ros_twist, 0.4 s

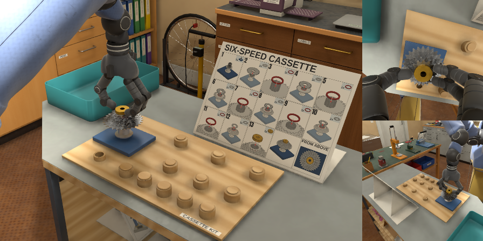R 705 -353 115, -1 0 -100, -25 -97 1, 42, tips 0 -34 159, 15 32 160, -15 31 160. Base. Camera -315 -760 691, 85 19 -49, 23 -97 1

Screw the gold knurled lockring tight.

twist: {linear: {x: -0.002, y: 0.001, z: 0.001}, angular: {x: 0.01, y: 0.01, z: 1.84}}
gripper: {position: 0.041}
thumb: {thumb_x: 0.000, thumb_y: 0.004, thumb_z: -0.001}
index: {index_x: 0.000, index_y: -0.002, index_z: 0.000}
middle: {middle_x: 0.000, middle_y: -0.002, middle_z: 0.000}
cmd_vel: {linear: {x: 0.000, y: 0.000}, angular: {z: 0.000}}
